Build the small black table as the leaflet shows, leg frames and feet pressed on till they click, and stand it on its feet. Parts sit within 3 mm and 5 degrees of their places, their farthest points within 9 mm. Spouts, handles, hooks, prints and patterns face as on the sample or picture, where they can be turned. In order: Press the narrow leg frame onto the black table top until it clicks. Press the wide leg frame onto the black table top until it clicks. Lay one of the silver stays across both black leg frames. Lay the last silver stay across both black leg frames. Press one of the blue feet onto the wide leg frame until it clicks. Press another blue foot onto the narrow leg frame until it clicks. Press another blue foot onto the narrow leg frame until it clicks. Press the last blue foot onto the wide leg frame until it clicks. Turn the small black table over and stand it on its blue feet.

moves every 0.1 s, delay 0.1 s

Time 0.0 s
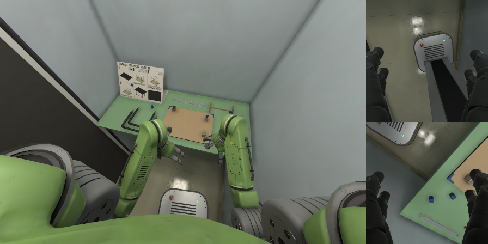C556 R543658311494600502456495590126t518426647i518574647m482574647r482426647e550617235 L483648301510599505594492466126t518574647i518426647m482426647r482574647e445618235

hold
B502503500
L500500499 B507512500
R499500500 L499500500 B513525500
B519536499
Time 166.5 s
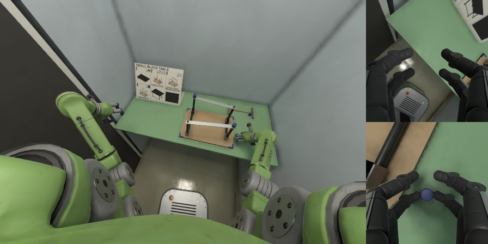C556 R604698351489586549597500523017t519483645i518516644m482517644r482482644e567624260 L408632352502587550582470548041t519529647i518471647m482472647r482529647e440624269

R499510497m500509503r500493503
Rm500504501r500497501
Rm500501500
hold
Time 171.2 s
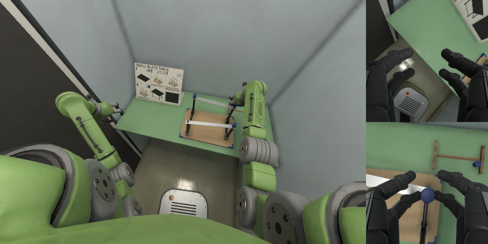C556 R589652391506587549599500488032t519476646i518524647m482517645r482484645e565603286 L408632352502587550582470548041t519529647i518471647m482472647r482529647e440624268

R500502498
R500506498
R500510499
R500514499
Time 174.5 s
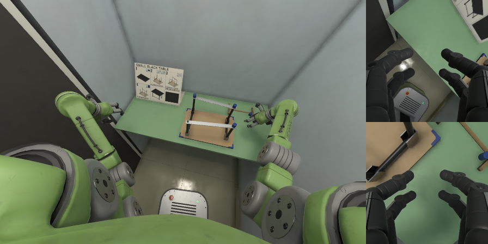C556 R612673365479592533582498557039t519473646i518528647m482527646r482473646e582606281 L408632352502587550582470548041t519529647i518471647m482472647r482529647e439624269

R459525494497484499500
R462520496497485499500
R472511499498489499500
R482506500499494500500
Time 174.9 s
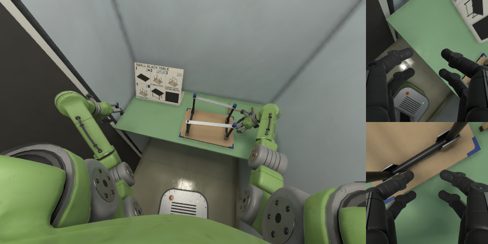C556 R596684362474594523566500575039t519473646i518528647m482527646r482473646e576612281 L408632352502587550582470548041t519529647i518471647m482472647r482529647e440624269

R492502500500497500500
hold
hold
hold
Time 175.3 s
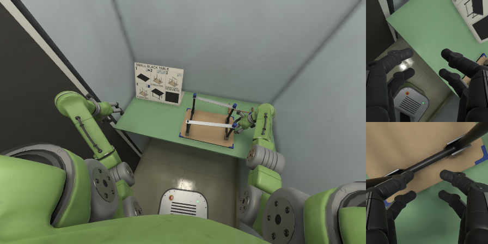C556 R593685362474594522563500578039t519473646i518528647m482527646r482473646e574612281 L408632352502586550582470548041t519529647i518471647m482472647r482529647e440624269

B505496500
B514489500
B524480500
B533473501
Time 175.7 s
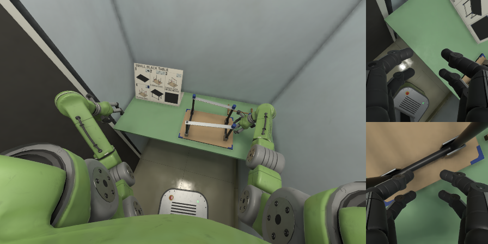C556 R594684364474594522563499578039t519473646i518528647m482527646r482473646e575612282 L409632353503586551582469548041t519529647i518471647m482472647r482529647e441624270

B540467501
B546463500
B549460500
B551459500
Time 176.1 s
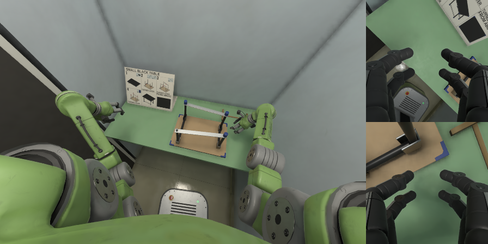C556 R593685363474594522563500578039t519473646i518528647m482527646r482473646e572612279 L408632352502587550582470548041t519529647i518471647m482472647r482529647e437624266

B549460501
B546463501
B541467501
B534472500
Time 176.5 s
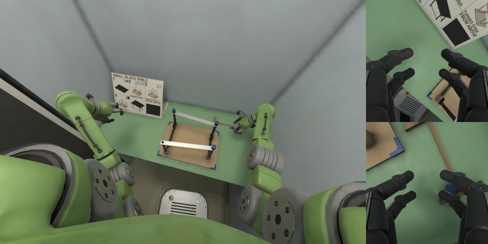C556 R592685362473594522563500578039t519473646i518528647m482527646r482473646e571612278 L408632352502587550582470548041t519529647i518471647m482472647r482529647e437624266

B526479500
B517487500
hold
hold
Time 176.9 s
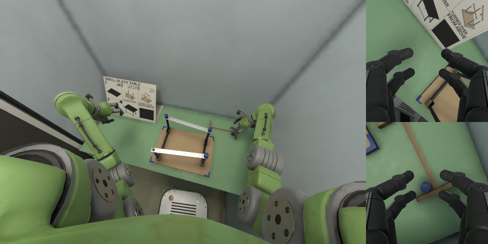C556 R592685361473594521563500578039t519473646i518528647m482527646r482473646e571612279 L407631351501587550582471548041t519529647i518471647m482472647r482529647e437624266

hold
hold
hold
hold
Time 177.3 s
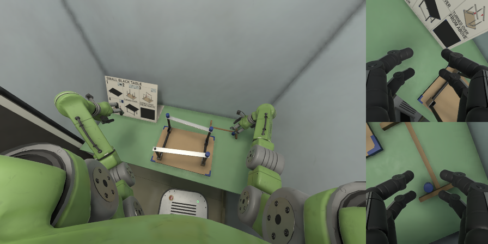C556 R593684363474594522563499578039t519473646i518528647m482527646r482473646e575612282 L408632352502586550582470548041t519529647i518471647m482472647r482529647e441624269

hold
hold
hold
hold
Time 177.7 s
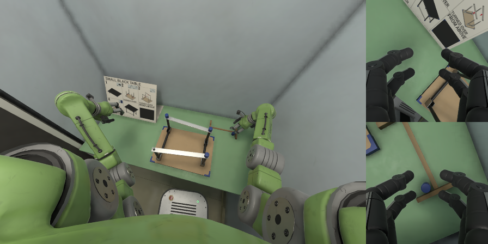C556 R593685362473594522563500578039t519473646i518528647m482527646r482473646e573612281 L408632352502587550582470548041t519529647i518471647m482472647r482529647e439624268

hold
R500502499e501494503 Le501495498
R500506500e501495503
R500508500e501499502
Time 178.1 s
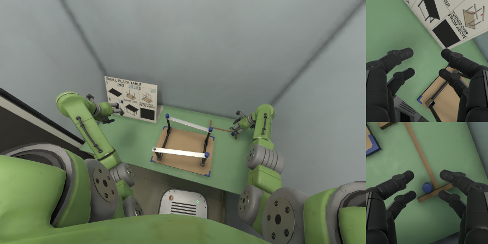C556 R593687362474594522563500578039t519473646i518528647m482527646r482473646e574613282 L408633352502586550582470548041t519529647i518471647m482472647r482529647e440625268

R500509498e500504501
R500505499e500503501 Le499499501
R499503498
hold
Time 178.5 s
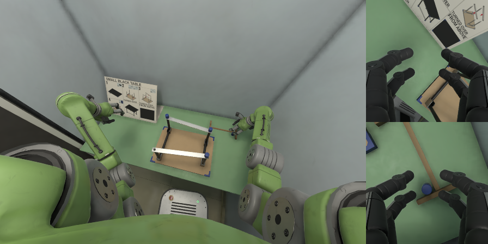C556 R593690362474594522563500578039t519473646i518528647m482527646r482473646e574613282 L408633352502587550582470548041t519529647i518471647m482472647r482529647e440624268

hold
hold
hold
R500501499500498500500i500499500
R500504499500495500500t500508498i500487497m500489498r500511498
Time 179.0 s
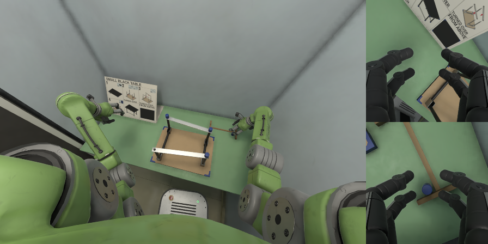C556 R593690362474594522563500578039t519473646i518528647m482527646r482473646e574613282 L408633352502587550582470548041t519529647i518471647m482472647r482529647e440624268

R500508499500492500500t500502500i500498500m500499500r500501500
R500513498500489500500t500506499i500491498m500492498r500509498
R500516498500491500500t500498501i500503501m500503501r500498501
R500518499500494500500r500498501
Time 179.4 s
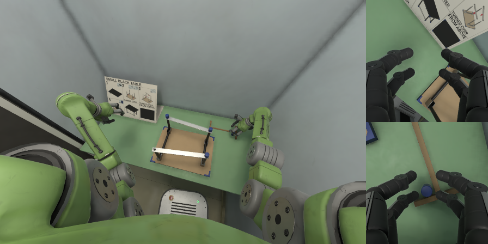C556 R593694362471594518552500585026t519478646i518520645m482521645r482480645e576613285 L408633352502586550582470548041t519529647i518471647m482472647r482529647e440624268

R500516499
R499513498
R499509498
R500505499
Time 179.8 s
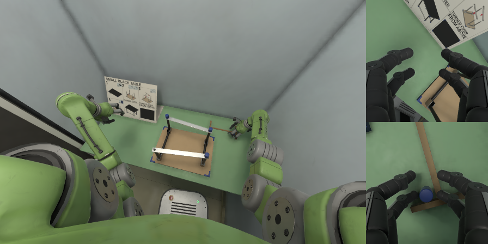C556 R592701362470594517549500587032t519476646i518523646m482524646r482477646e577614287 L408633352502587550582470548041t519529647i518471647m482472647r482529647e440624268

hold
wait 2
Rm500499500r500510500
Rm500489499r500516494
Rm500484494r500516494
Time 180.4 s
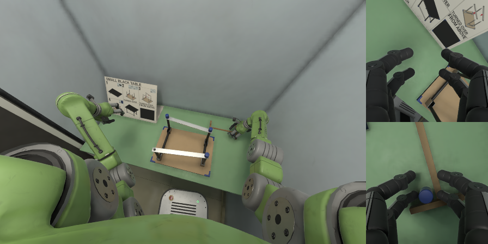C556 R593702362470594517549500587032t519476646i518523646m482524646r482478647e578614288 L408633352502587550582470548041t519529647i518471647m482472647r482529647e440624268

Rm500484494r500516493
Rm500484494r500515493
Rm500484494
hold
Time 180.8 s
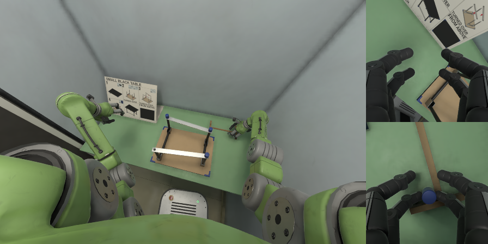C556 R593702362470594517550500587032t519476646i518523646m482519645r482486644e578614288 L408633352502587550582470548041t519529647i518471647m482472647r482529647e440624268

hold
hold
R499494499
R499488499
R498477504
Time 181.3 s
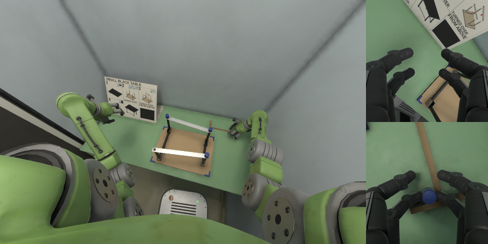C556 R592701362470594517550500587032t519476646i518523646m482519645r482486643e577614287 L408633352502587550582470548041t519529647i518471647m482472647r482529647e440624268

R495468509500499500500
R489459516
R481457520500498500500
R473456519500498500500
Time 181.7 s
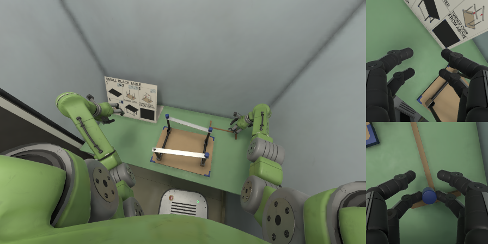C556 R590689366470594517549500587032t519476646i518523646m482519645r482486643e576610288 L408633352502586550582470548041t519529647i518471647m482472647r482529647e440624268

R466458515500498501500
R460461509500498501500
R456463503500498500500
R454465498500498500500
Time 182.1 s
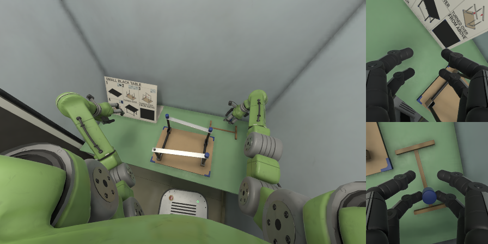C556 R577671373470594516547500589032t519476646i518524646m482519645r482486643e570603290 L408633352502587550582470548041t519529647i518471647m482472647r482529647e440624267

R452468495500498501500e479493493
R451471492499498501500e480496491
R451473489499497501500
R450476486
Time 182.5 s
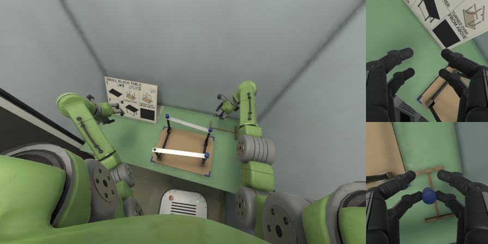C556 R557658372470594515544499590032t519476646i518524646m482519645r482486643e560601286 L408633352502587550582470548041t519529647i518471647m482472647r482529647e440624268

R449478484500498501500
R449479482500498501500
R450480480500497501500e482502488 Le500499501
R449482479e483509490 Le500498500
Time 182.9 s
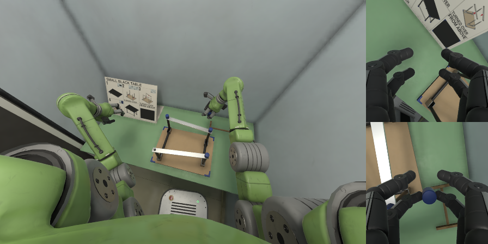C556 R538650367469594515542499591032t519476646i518524646m482519645r482486643e552599279 L408633352502587550582470548041t519529647i518471647m482472647r482529647e440624267

R449484477499498501500
R450486476499498501500
R451488474499497500500
R451490472
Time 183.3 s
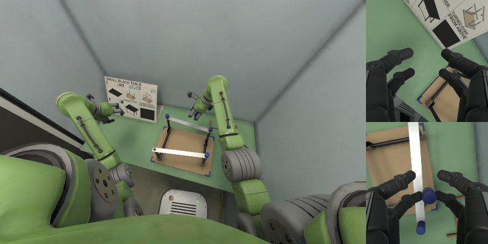C556 R513641357469594514539500592032t519476646i518524646m482519645r482486643e545600274 L408633352502587550582470548041t519529647i518471647m482472647r482529647e441623267

R452491470500498501500
R453494468500498501500e493499492 Le498504503
R454496466500497501500
R456499464
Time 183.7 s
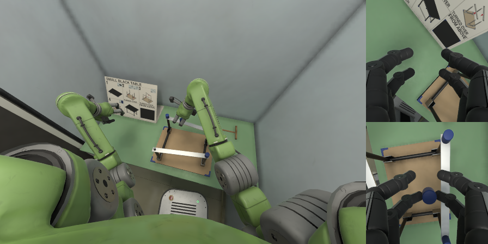C556 R492638345469594512536500593032t519476646i518524646m482519645r482486643e539599267 L408633352502587550582470548041t519529647i518471647m482472647r482529647e441624268

R458504462499498501500
R461507460499498501500
R465510458500498501500
R471513460500498500500
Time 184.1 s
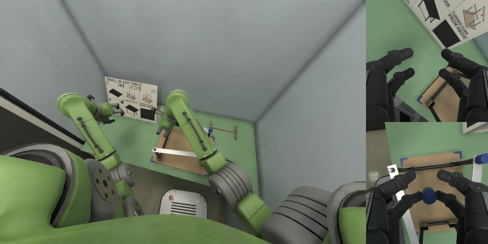C556 R474639329468594512533500594032t519476646i518524646m482519645r482486643e535603260 L408633352502587550582470548041t519529647i518471647m482472647r482529647e441624268

R478514464499498500500
R486512473
R493509483500499501500
R498504492
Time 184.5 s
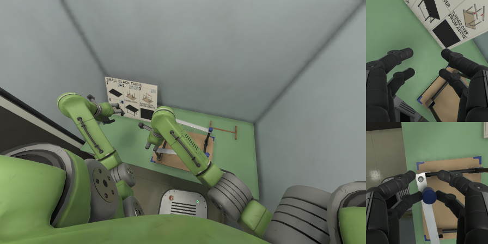C556 R464645315468594511531500595032t519476646i518524646m482519645r482486643e535606254 L408633352502587550582470548041t519529647i518471647m482472647r482529647e441624269

hold
hold
R501500499
Re493525507
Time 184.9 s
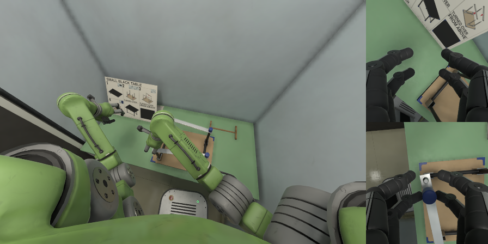C556 R463646313468594511531500595032t519476646i518524646m482519645r482486643e535607253 L408633352502587550582470548041t519529647i518471647m482472647r482529647e440624268

hold
hold
R502499499
hold
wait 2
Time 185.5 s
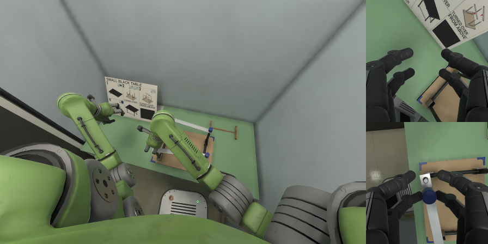C556 R463646313467594511531500595032t519476646i518524646m482519645r482486643e535607253 L408633352502587550582470548041t519529647i518471647m482472647r482529647e441624268

R498501499e497503502
R494504499e495507504 Le499500501
R490506499
R488508498
R491509498
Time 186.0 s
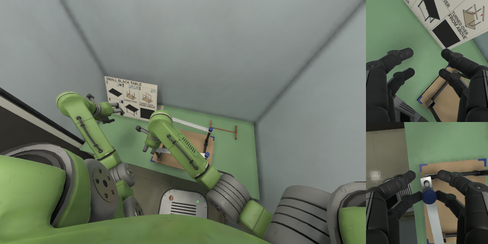C556 R460647313468594511531500595032t519476646i518524646m482519645r482486643e533608254 L408632352502587550582470548041t519529647i518471647m482472647r482529647e440624269

R496509499500500500500
R499508499
R501508499
R501506499
